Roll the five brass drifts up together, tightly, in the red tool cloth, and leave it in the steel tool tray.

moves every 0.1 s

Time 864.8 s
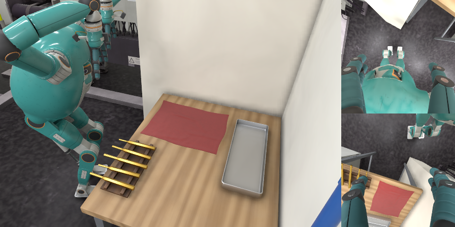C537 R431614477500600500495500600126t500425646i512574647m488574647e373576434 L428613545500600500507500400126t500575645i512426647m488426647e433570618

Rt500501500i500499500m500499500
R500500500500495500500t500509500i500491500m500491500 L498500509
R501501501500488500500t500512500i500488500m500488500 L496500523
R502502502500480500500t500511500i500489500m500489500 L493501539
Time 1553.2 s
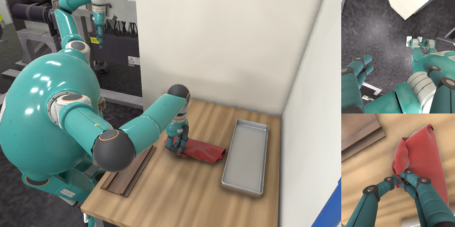C537 R505666414500600500570500572000t500495646i512504648m488503647e467602349 L413619556491600497526499403106t500562645i512439646m488439646e360591593

hold
R499501500
R498503500
R498504500
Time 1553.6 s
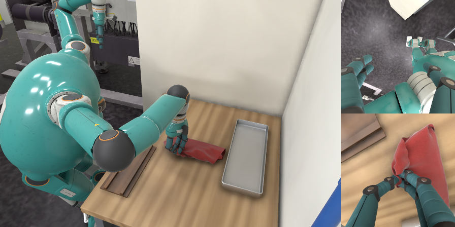C537 R504666414500600500570500571000t500495646i512504648m488503647e467602349 L413619556491600497526499403106t500562645i512439646m488439646e360591593

R498504500
R497504501
R497503501
R499502500
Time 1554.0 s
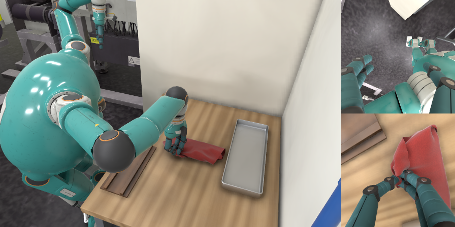C537 R503668414500600500570500571000t500495646i512504648m488503647e467602349 L413619556491600497526499403106t500562645i512439646m488439646e360591593

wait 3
Rt500522486i500481489m500482490
Rt500509493i500493494m500495495
Rt500493498i500508498m500509498
Rt500487500i500513499m500514500
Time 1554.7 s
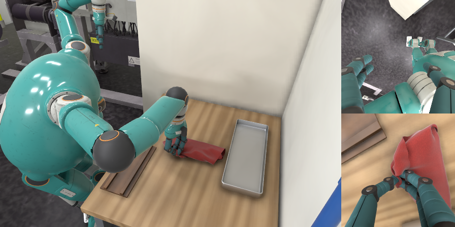C537 R504668414500600500570500571000t500494644i512506646m488505646e467602349 L413619556491600497526499403106t500562645i512439646m488439646e360591593

Rt500486501i500513500m500515501
Rm500510501
Rt500497500i500504500m500504500
Rm500501500
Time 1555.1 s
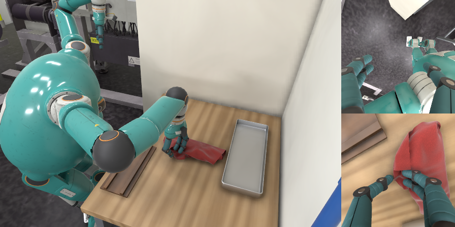C537 R503668414500600500570500572019t500481645i512517646m488518647e467602349 L413619556491600497526499403106t500562645i512439646m488439646e360591593

Rt500501500i500501501m500499500
R500499500
hold
R500499500
R500494500
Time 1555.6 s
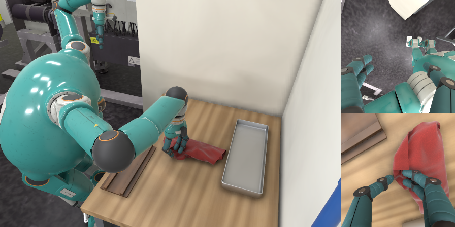C537 R503668414500600500570500572018t500482645i512517647m488517646e467602349 L413619556491600497526499403106t500562645i512439646m488439646e360591593

R500485500
R499478499
R499474499
R499479499
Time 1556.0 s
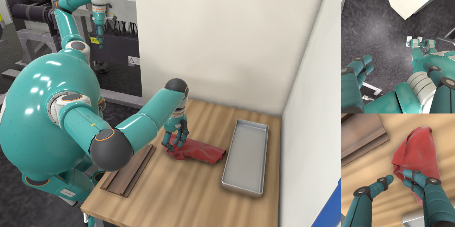C537 R503660414500600500570500572018t500482645i512517647m488517646e466601348 L413619556491600497526499403106t500562645i512439646m488439646e360591593

R500490500
hold
hold
hold
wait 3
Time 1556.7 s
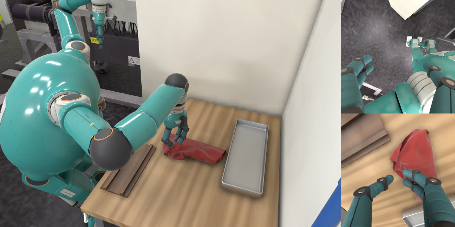C537 R503656414500600500570500571018t500482645i512517647m488517646e466600348 L413619556491600497526499403106t500562645i512439646m488439646e360591593

R502500501500507500500t500498500i500502500m500502500
R503499503500516500500t500490500i500510500m500510500
R504499504500521500500t500482500i500518500m500519500
R504499504500524500500t500475500i500525500m500525500
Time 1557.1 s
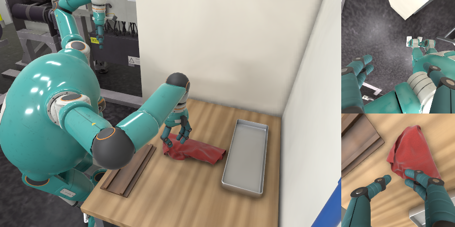C537 R504656415500600500583500556034t500474645i512525647m488525647e468601349 L413619556491600497526499403106t500562645i512439646m488439646e360591593

R505499504500527500500t500473500i500528500m500528500e503497503
R505498504500529500500t500473500i500528500m500528500
R506498505499530500500i500519499
R506498506499532500500
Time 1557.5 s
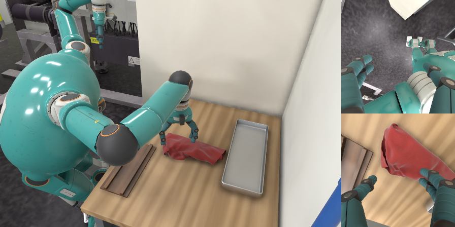C537 R507655417500600500599500515096t500443646i512556648m488556647e470600351 L413619556491600497526499403106t500562645i512439646m488439646e360592593

R506498506500534500500
R506498506500535499500t500498500
R507498505500537499500t500499500
R507498506500537500500e505496506
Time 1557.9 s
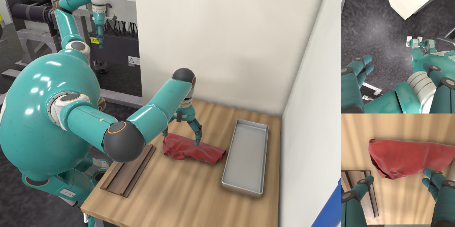C537 R509655419500600500595500469104t500439646i512560647m488560647e473600354 L413619556491600497526499403106t500562645i512439646m488439646e360592593

R507499506500537500500
R507498506500537500500
R506498506500536500500
R506498506500536500500
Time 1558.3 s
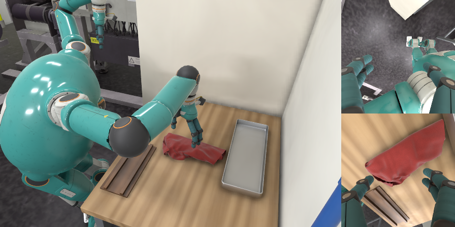C537 R512654422500600500563500422104t500439646i512560647m488560647e476599357 L413619556491600497526499403106t500562645i512439646m488439646e360592593

R506498506500535500500
R506498505500533500500
R506498505500532500500e503495505
R505499505500530499500
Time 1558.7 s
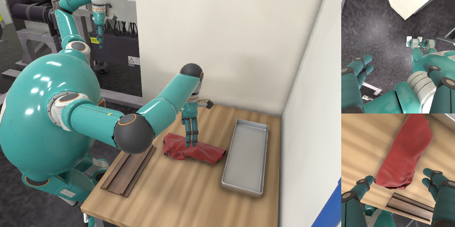C537 R515653425500600500510500400104t500439646i512560647m488560647e478598359 L413619556491600497526499403106t500562645i512439646m488439646e360592593

R505499505500528500500
R505499504500525500500
R504499503500522500500
R503499503500518500500
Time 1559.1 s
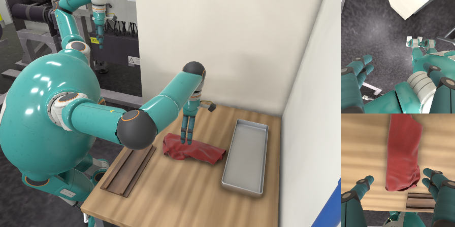C537 R517652426500600500471500404104t500439646i512560647m488560647e479597361 L413619556491600497526499403106t500562645i512439646m488439646e360592593

R502500502500510500500
hold
hold
R499509498t500496500i500504500m500504500
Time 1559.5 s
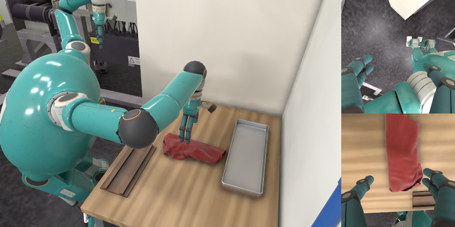C537 R518652427500600500462500407104t500439646i512560647m488560647e480597362 L413619556491600497526499403106t500562645i512439646m488439646e360592593

R498519497t500493500i500507500m500507500
R498522497
R499522497
R499519498
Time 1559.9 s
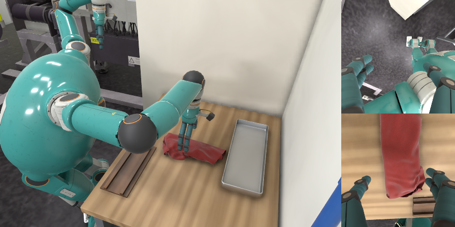C537 R517661426500600500463500407118t500432646i512566647m488567647e480600360 L413619556491600497526499403106t500562645i512439646m488439646e360592593

R499517499
R500515499
R500514500e501500501
R500512500
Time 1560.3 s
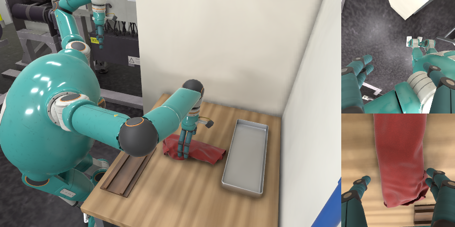C537 R517668425500600500463500407118t500432646i512567647m488567647e480602360 L413619556491600497526499403106t500562645i512439646m488439646e360592593

R500509500
R500506500
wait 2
R500500500
Rt500505500i500496500m500496500
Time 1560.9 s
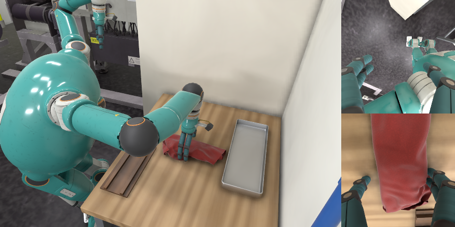C537 R517671425500600500463500407118t500432646i512567647m488567647e480602360 L413619556491600497526499403106t500562645i512439646m488439646e360592593

Rt500513500i500488500m500488500
Ri500488500
Rt500509500i500488500m500489500
Rt500505500i500488500m500489500
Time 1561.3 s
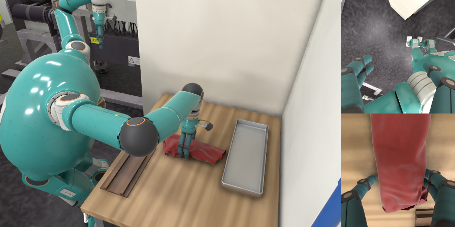C537 R517671425500600500463500407093t500444646i512553647m488555647e480602360 L413619556491600497526499403106t500562645i512439646m488439646e360592593

Rt500504500i500488500m500488500
Rt500505500i500488500m500489500
Rt500507500i500489500m500488500
Rt500508500i500495500m500495500
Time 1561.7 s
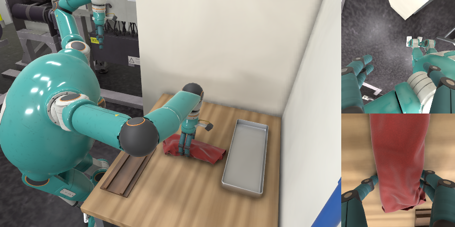C537 R517671425500600500463500407076t500450646i512542647m488543647e480602360 L413619556491600497526499403106t500562645i512439646m488439646e360592593

Rt500509500i500495500m500495500
Rt500510500i500495500m500495500
Rt500499500i500495500m500495500
Ri500500499m500500499
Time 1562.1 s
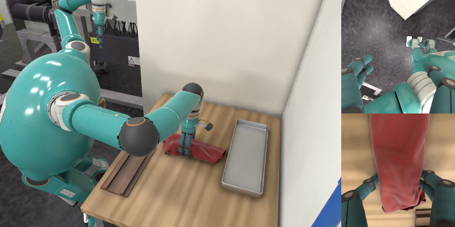C537 R517671425500600500463500407075t500450646i512543647m488543647e480602360 L413619556491600497526499403106t500562645i512439646m488439646e360592593

Rt500511499i500493499m500493499
Rt500522497i500485498m500486498
Rt500531495i500479497m500479497
Ri500478497m500478497
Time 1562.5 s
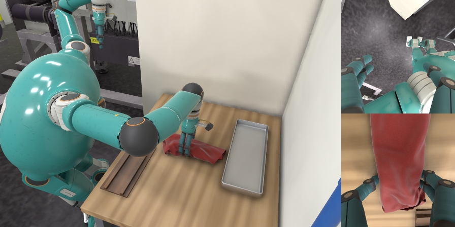C537 R517671425500600501463500407073t500452645i512542646m488542646e480602360 L413619556491600497526499403106t500562645i512439646m488439646e360592593

hold
hold
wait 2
R500501500
hold
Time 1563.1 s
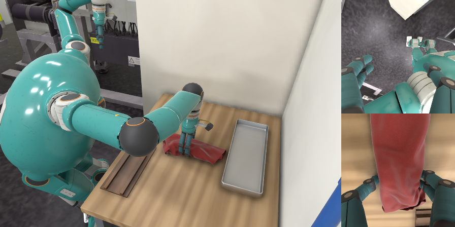C537 R517671425500600501463501407073t500452645i512542646m488542646e480602360 L413619556491600497526499403106t500562645i512439646m488439646e360592593

R501501501
hold
hold
hold
hold
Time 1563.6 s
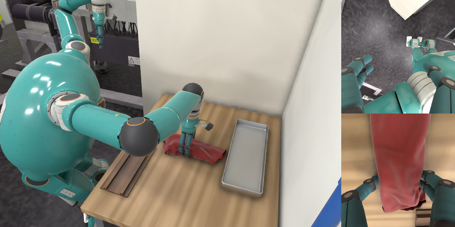C537 R517671426500600501463501407073t500453645i512542646m488543646e480602360 L413619556491600497526499403106t500562645i512439646m488439646e360592593

hold
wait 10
R500500501
hold
hold
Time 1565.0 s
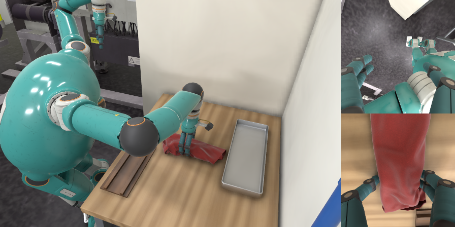C537 R517671426500600501463501407073t500453645i512543646m488543646e480602360 L413619556491600497526499403106t500562645i512439646m488439646e360592593

R500499500
hold
hold
Rt500528496
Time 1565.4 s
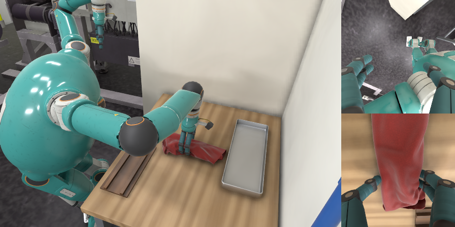C537 R517669426500600501463501407069t500456645i512542646m488542646e480602360 L412619556491600497526499403106t500562645i512439646m488439646e360591593

R501502501t500522497i500480498m500480498
Rt500517498i500484498m500484498
R500502500499500500500t500512499i500487499m500487499
Rt500507500i500491500m500491500
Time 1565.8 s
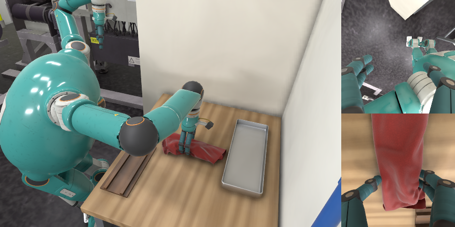C537 R517669426500600501463501407069t500456645i512542647m488542646e480602360 L413619556491600497526499403106t500562645i512439646m488439646e360592593

Rt500505500i500493500m500493500
R500501501
R500502501t500507500i500492499m500492499
Rt500508500i500491499m500491499
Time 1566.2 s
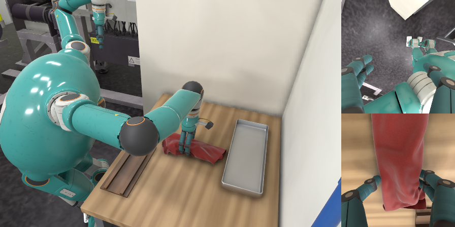C537 R517669426500600500462501407070t500455645i512543647m488542647e480602360 L413619556491600497526499403106t500562645i512439646m488439646e360592593

R500502500t500509500i500490499m500490499
Rt500511499i500489499
Rt500512499m500489499
Rt500513499i500488499
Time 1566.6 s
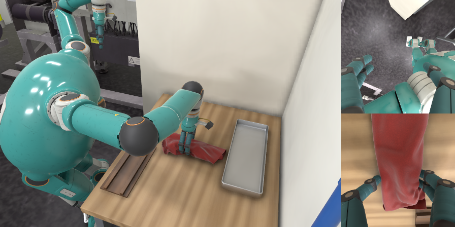C537 R517669426500600501463501407070t500455645i512542647m488542646e480602360 L413619556491600497526499403106t500562645i512439646m488439646e360591593

Rt500513499m500488499
Rt500514499i500487499m500487499
R501501500t500515499i500486499m500486499
Rt500516499
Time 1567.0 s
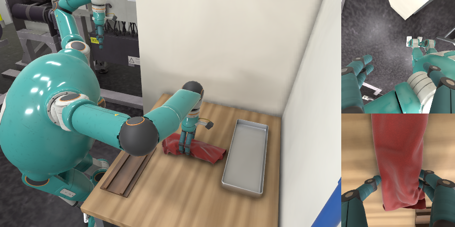C537 R517669426500600501462501407069t500456645i512542647m488542646e480602360 L413619556491600497526499403106t500562645i512439646m488439646e360592593

R501500500t500517498i500485498m500485498
Rt500512499i500489499m500489499
Rt500507500i500492499m500493500
Rt500506500i500493499
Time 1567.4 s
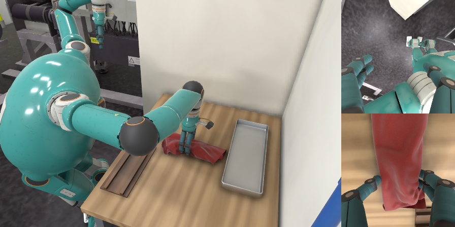C537 R517669426500600500463500407069t500455645i512542647m488542646e480602360 L413619556491600497526499403106t500562645i512439646m488439646e360592593

Rt500507500
R500501500t500508499i500492499m500492499
R500502500t500509499i500491499m500491499
Rt500510499i500490499m500490499
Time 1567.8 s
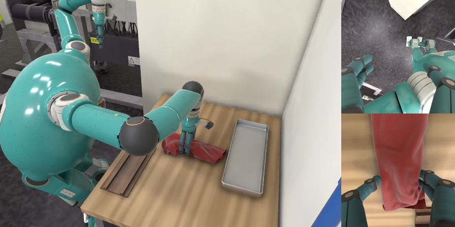C537 R517669426500600500463500407070t500455645i512542647m488542646e480602360 L413619556491600497526499403106t500562645i512439646m488439646e360591593

Rt500511499
R501502501t500512499i500489499m500489499
Rt500513499i500488499m500488499
R500502500t500514499i500487499
Rt500515499m500487499
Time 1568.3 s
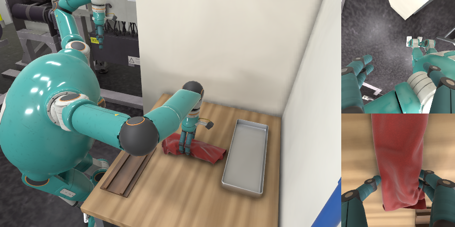C537 R517669426500600500463500407069t500455645i512542647m488542646e480602360 L413619556491600497526499403106t500562645i512439646m488439646e360591593

Rt500514499
Rt500509500i500491500m500491500
R501501500t500506500i500493500m500493500
R501500500
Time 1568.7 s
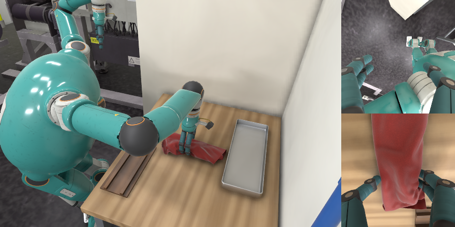C537 R517669426500600500463500407070t500455645i512542647m488542647e480602360 L413619556491600497526499403106t500562645i512439646m488439646e360592593

R500499501t500508500i500492499m500492499
R500499501t500509500i500491499
R500498500t500510500m500491499
R500497500t500511499i500490499m500490499
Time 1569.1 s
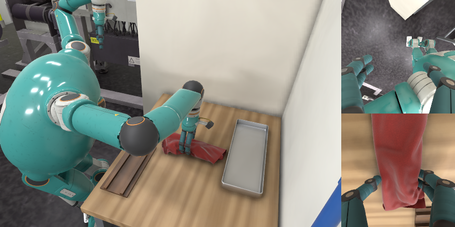C537 R517669426500600500463500407068t500456646i512541647m488541646e480602360 L413619556491600497526499403106t500562645i512439646m488439646e360592593

Rt500511499i500490499m500490499
R500498501t500512499i500489499m500490499
Rt500513499i500489499m500489499
Rt500513499i500488499m500488499
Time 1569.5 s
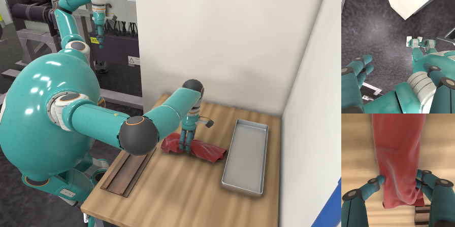C537 R517668426500600500463500407056t500463645i512537647m488536646e480601360 L413619556491600497526499403106t500562645i512439646m488439646e360591593

R501501500t500513498i500486498m500487499
Rt500513498i500485498m500486499
Rt500514497i500485497m500485498
Rt500513497i500486497m500486497
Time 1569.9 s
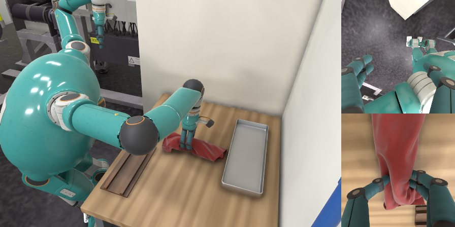C537 R517668426500600500463500407033t500474643i512524645m488525645e480601361 L413619556491600497526499403106t500562645i512439646m488439646e360592593

Rt500512497i500488498m500488498
Rt500511497i500488498m500489498
Rt500510498i500489498m500489498
Rt500510498i500489498m500490498
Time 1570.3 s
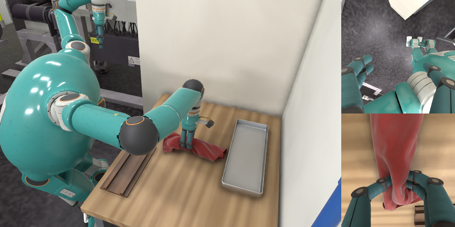C537 R517668425500600500462500407015t500484642i512516644m488516644e480601361 L413619556491600497526499403106t500562645i512439646m488439646e360591593

R500501501t500511497i500488497m500489497
Rt500512495i500487496m500487496
Rt500514495i500486496m500486496
Rt500515494i500485495m500486495
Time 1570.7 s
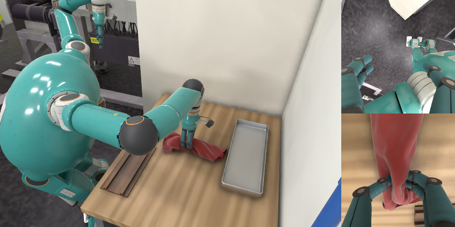C537 R517667425500600500462500407014t500484643i512515645m488515645e480601361 L413619556491600497526499403106t500562645i512439646m488439646e360591593

Rt500516493i500485495m500485495
Rt500517492i500483494m500483494
hold
hold
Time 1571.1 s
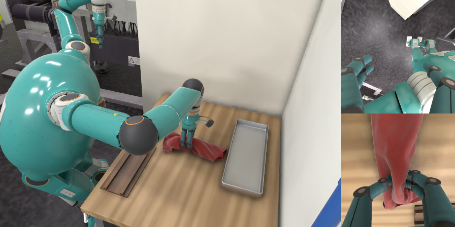C537 R517667425500600500462500407012t500486642i512515645m488515645e480601361 L413619556491600497526499403106t500562645i512439646m488439646e360591593

Rt500517493
Ri500483493m500483493
hold
Ri500483493
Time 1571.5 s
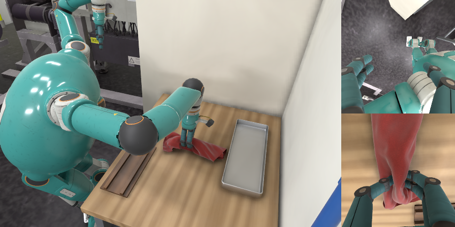C537 R517667425500600500462500407010t500487642i512514645m488514645e480601360 L413619556491600497526499403106t500562645i512439646m488439646e360591593

hold
Rm500483493
Rt500499501i500498500m500498500
Rt500508498i500491497m500491497
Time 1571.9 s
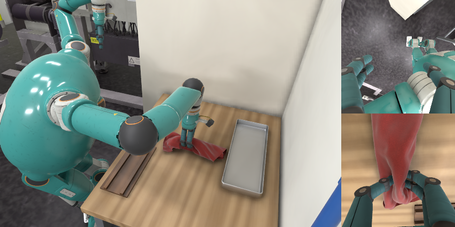C537 R517667425500600500462500407010t500487642i512514646m488514645e480601360 L412619556491600497526499403106t500562645i512439646m488439646e360591593

R500504502t500516493i500484494m500484494
R501503502t500519491i500483493m500483493
R501502502
Ri500483493m500483493
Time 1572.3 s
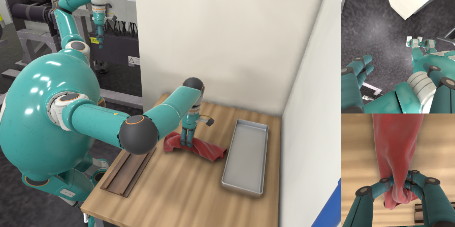C537 R518666426500600500463500407007t500489642i512514646m488512645e480601361 L413619556491600497526499403106t500562645i512439646m488439646e360592593

R500503501i500483493
Rt500494503i500501501m500503502
R500502500t500503499i500495498m500496499
R500502500t500512495i500487495m500489496
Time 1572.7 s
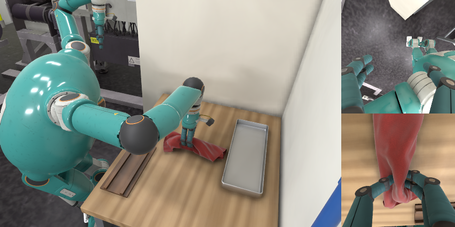C537 R518666426500600500463500407010t500486644i512514646m488513646e480601361 L413619556491600497526499403106t500562645i512439646m488439646e360592593

R500500501t500521490i500482492m500483493
hold
R500501500i500483493
R500502500t500517491i500483493m500485493
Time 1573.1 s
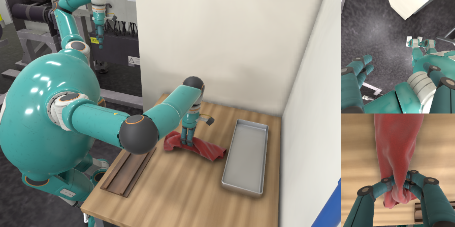C537 R518665426500600500463500407003t500491643i512512645m488510645e480601361 L413619556491600497526499403106t500562645i512439646m488439646e360591593

hold
hold
Rm500486494
hold
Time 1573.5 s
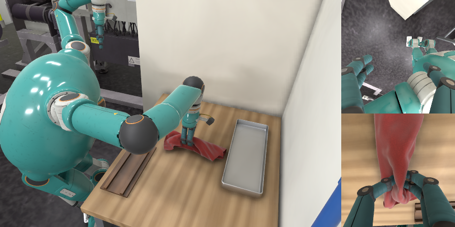C537 R518665426500600500462500407002t500491643i512511645m488509645e480601361 L413619556491600497526499403106t500562645i512439646m488439646e360592593

hold
hold
hold
Rt500517491i500484493
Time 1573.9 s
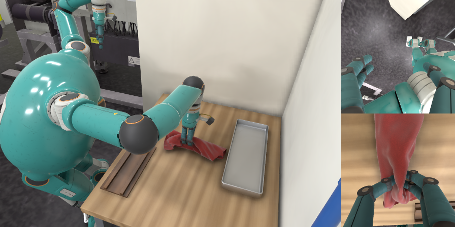C537 R518665426501600500463500407002t500491643i512511645m488509645e480601361 L413619556491600497526499403106t500562645i512439646m488439646e360591593

hold
R499502500
R499501500
R500499500
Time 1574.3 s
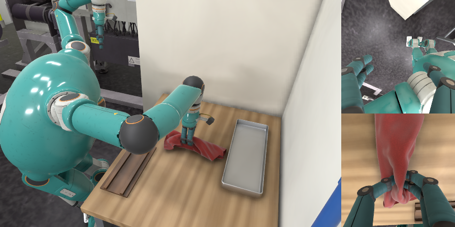C537 R518665426500600500463500407001t500491643i512510645m488508644e480601361 L413619556491600497526499403106t500562645i512439646m488439646e360592593

R500497500
R499496500m500487494
R499495500t500518491
R500494500i500486494
